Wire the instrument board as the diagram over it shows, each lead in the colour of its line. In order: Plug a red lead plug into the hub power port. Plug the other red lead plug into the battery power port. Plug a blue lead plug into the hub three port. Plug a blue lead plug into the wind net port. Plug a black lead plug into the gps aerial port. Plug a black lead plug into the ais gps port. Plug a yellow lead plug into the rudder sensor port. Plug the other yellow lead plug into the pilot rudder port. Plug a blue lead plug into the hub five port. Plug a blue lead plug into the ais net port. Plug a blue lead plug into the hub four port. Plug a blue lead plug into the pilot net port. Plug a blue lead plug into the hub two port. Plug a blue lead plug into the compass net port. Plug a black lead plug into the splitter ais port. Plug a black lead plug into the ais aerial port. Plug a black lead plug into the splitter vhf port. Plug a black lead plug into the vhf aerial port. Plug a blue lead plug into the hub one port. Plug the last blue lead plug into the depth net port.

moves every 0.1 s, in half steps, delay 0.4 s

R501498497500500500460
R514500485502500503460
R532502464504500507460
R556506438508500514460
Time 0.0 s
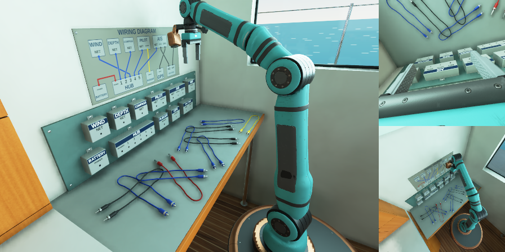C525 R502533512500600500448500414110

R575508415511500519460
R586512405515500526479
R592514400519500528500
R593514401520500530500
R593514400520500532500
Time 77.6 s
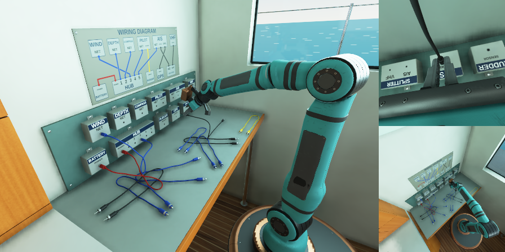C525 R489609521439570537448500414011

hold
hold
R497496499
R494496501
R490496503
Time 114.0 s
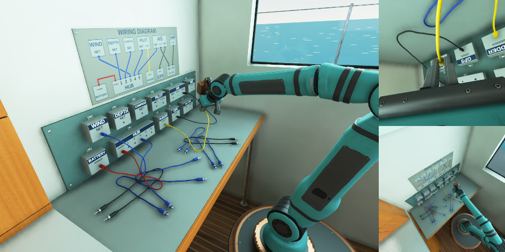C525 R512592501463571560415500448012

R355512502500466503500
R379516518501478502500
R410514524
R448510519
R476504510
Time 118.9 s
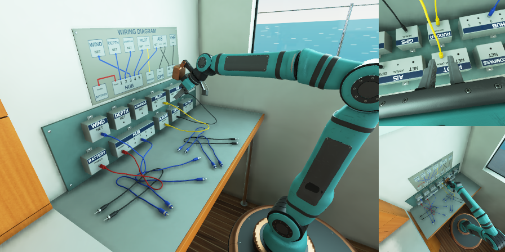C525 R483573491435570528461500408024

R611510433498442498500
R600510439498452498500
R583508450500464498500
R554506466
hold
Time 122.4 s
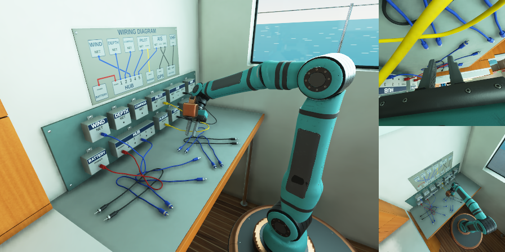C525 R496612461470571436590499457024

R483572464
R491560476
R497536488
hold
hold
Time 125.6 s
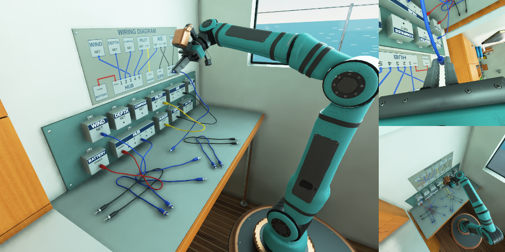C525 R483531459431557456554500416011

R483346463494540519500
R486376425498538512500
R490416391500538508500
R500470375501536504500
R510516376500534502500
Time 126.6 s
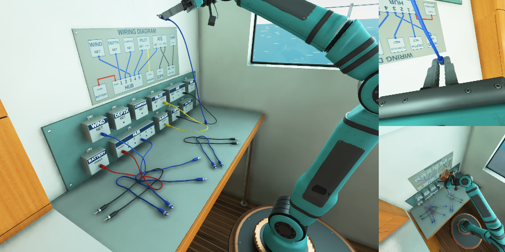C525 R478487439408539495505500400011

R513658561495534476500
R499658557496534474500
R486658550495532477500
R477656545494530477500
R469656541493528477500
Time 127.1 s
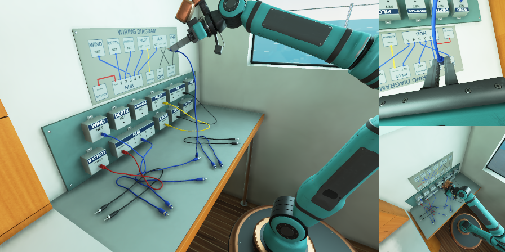C525 R484515443414548516481499402011

R465656540492526477500
R461656537491526478500
R462654537493522484500
R463652538495518489500
R463652538
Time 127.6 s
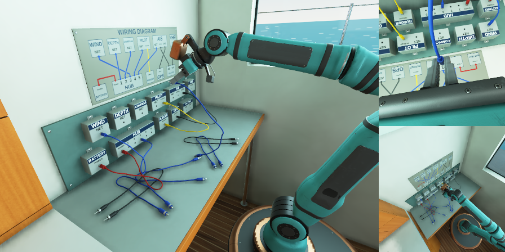C525 R480547453428562531461500408011

R462652538499506498500
R458648539
R451644543
R438636549
R428626555
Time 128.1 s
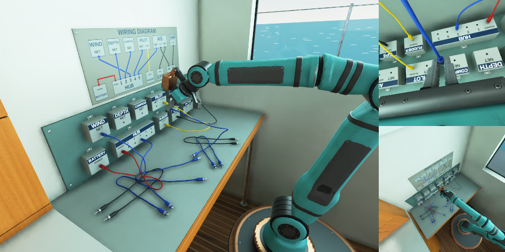C525 R472579461438570536449500414011

R426604551
R435574543
R457542526
R479518512
hold
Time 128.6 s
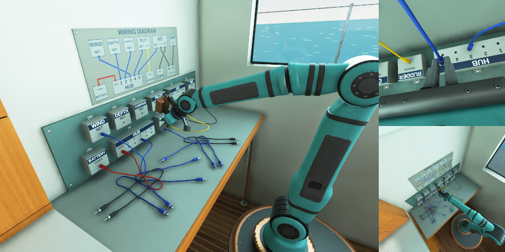C525 R460607470439570537449500414011

R500498500
hold
hold
hold
hold
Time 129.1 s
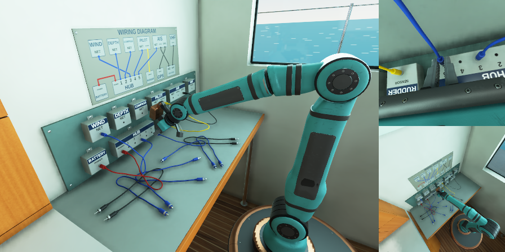C525 R453615475439570537449500414011

hold
R500496500
R498496504
R492496507
R491496508
R489496509
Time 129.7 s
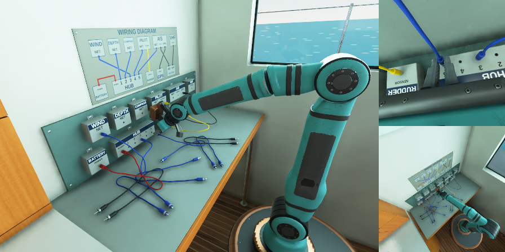C525 R453615475439570537449500414011

R488496507
R488498507
R488498507
R488498507
R485500509
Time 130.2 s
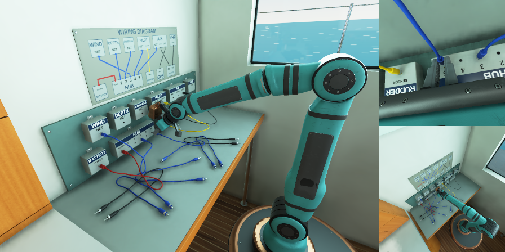C525 R451615476439570537449500414011

R485500509
R483500510
R481502511
R502498499500500500500
R502498499501500502500
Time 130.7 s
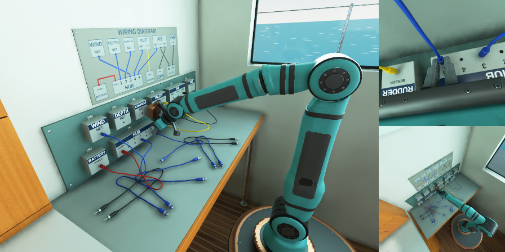C525 R449615477440571537449500414011

hold
hold
hold
hold
R500496500
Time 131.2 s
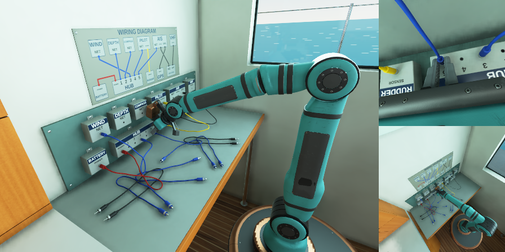C525 R448615478440571537448500414011

hold
hold
R500496500499500503513
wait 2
R502498499500500500500
R512488493
R527470484500500500500
R550446470501498502500
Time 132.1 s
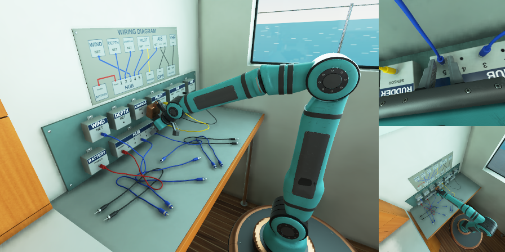C525 R448615478439570537448500414024

R572430457501494502500
R587424448500486500500
R598428442500478500500
R603434439500470500500
R606440435500466500500
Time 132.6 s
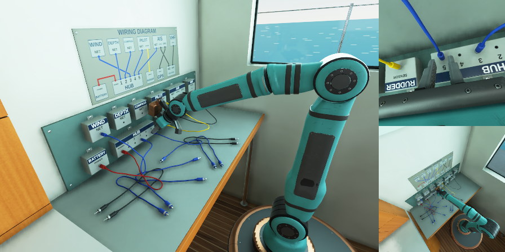C525 R453610475438570536449500414024

R610446433500462500500
R611450432497458499500
R612452433497456499500
R613454431499454498500
R613454429500454500500
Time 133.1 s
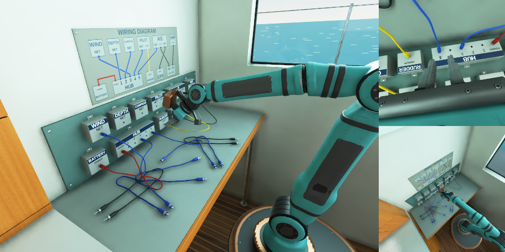C525 R472597464433570526464500407024

R614454429500454500500
R614454431500454500500
R616454432500456498500
R616454431500458498500
R617454431498460498500
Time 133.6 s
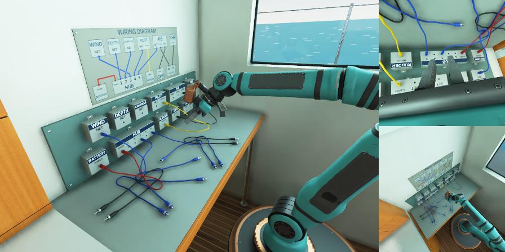C525 R495587450429570505494500400024

R607458435498466498500
R593464446498474498500
R568474462499482498500
R540486478
hold
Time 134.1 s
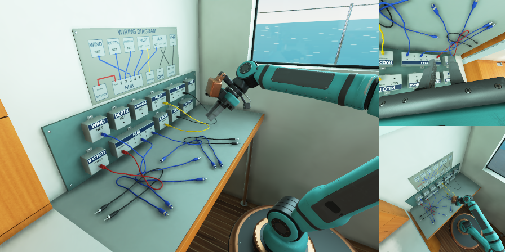C525 R518578436430570484523500403024

hold
hold
R501500503
hold
R501500504
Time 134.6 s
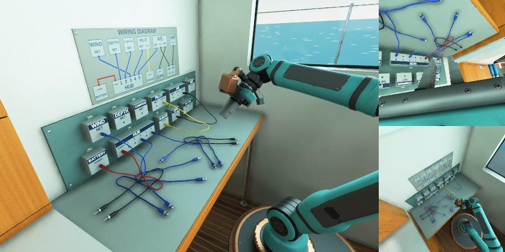C525 R528574429433570477533500406024

R501502504
hold
R501500503
hold
hold
R475504506501494498500
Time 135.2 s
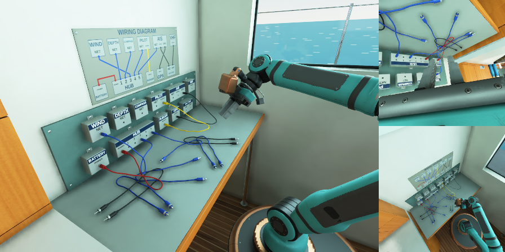C525 R528575430433570476533499406024

R447508513503486499500
R412514522503472499500
R391518530500462500500
R377518529499454502500
R373520532499450502500
R373522529499448502500
R375526530499446502500
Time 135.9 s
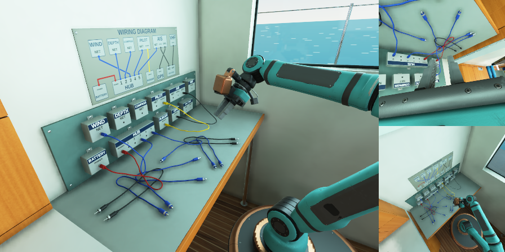C525 R522576431435571473538500408024

R378530527499448502500
R378536528499448501500
R383542525500452500500
R388550525500458500500
R406548520500470500500
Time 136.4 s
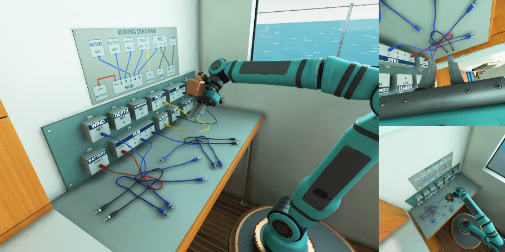C525 R497580438448571453567500426024

R431540515498482501500
R461524508
hold
R496502500501498502500
hold
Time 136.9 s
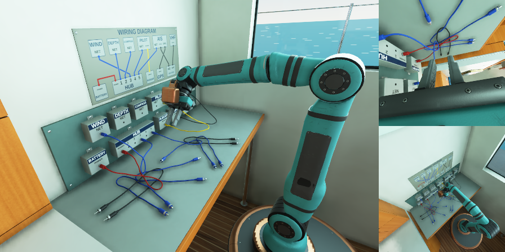C525 R473589443466571439587500451024

hold
hold
R499520494500502500500
R495544487
R492572480
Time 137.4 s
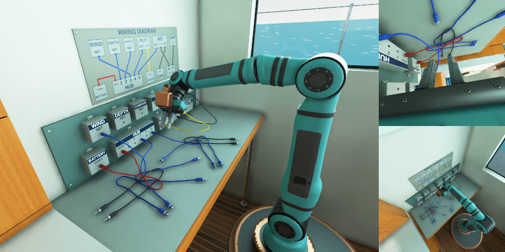C525 R468592444468571437589500454024

R490590476500502500500
R488600472
R488604472500502500500
R488604473
R491602475500502500500
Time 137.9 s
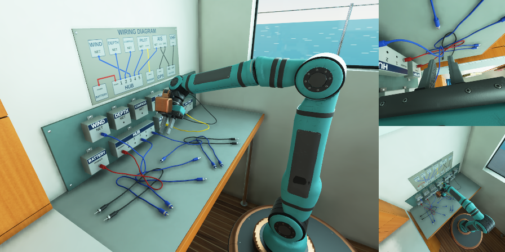C525 R467600442467571437589500454024

R495588482
R498568488
R500540496
R501518497
hold
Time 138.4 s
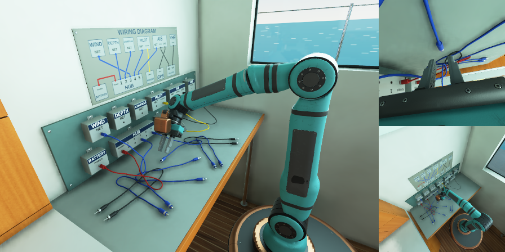C525 R465619438467571437588500453024

R502500499502500499476
hold
hold
R502500499500500500500
hold
